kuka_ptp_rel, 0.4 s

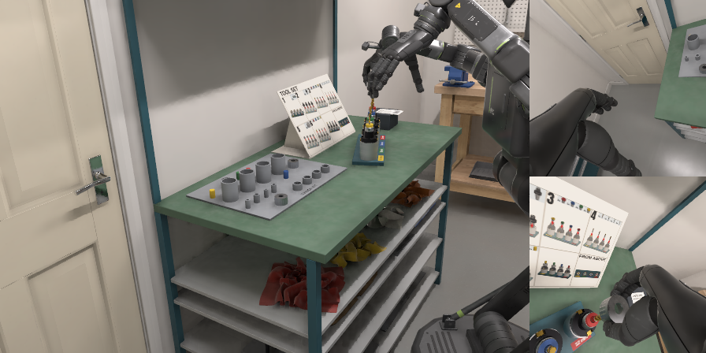R joints 113 91 -95 96 -122 91 -118, 377 -634 256, 0 0 -100, 45 -89 0, 35, tips 15 20 124, 24 69 125, 6 71 126, -10 42 56, -22 41 51. L joints 124 60 -79 111 86 -105 61, 406 290 423, 0 0 -100, -97 -25 0, 96, tips 15 12 123, 21 -106 124, 4 -106 125, -13 -107 122, -28 -104 102. Torso joints 338. Base. Camera 572 1453 668, 12 -92 -37, -99 -11 -5

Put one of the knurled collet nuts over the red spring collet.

R: PTP_REL {A1 -1.20, A2 4.59, A3 0.61, A4 0.91, A5 5.26, A6 -9.75, A7 -15.54}
R: GRIP(19.8)
